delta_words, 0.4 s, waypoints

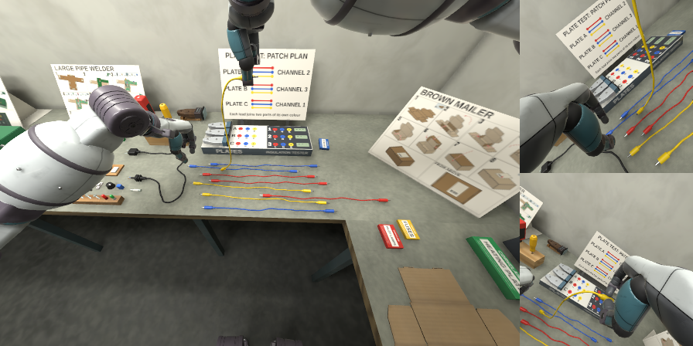R -26 183 437, 5 100 7, 2 -7 100, 0, tips 24 44 132, 27 69 135, 9 56 79. L -255 433 440, -2 100 -2, -24 -3 -97, 14, tips 21 -33 153, 23 -82 155, 9 -54 93. Base. Camera 1352, 0 78 63, 100 0 0

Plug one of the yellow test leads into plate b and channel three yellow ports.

R right 93 down 22 away 15 tipnear 1 cw 1t502510495i502488493m500500500 L right 58 down 73 away 14 tipaway 0t500500500i500500500m500500500 B500500500
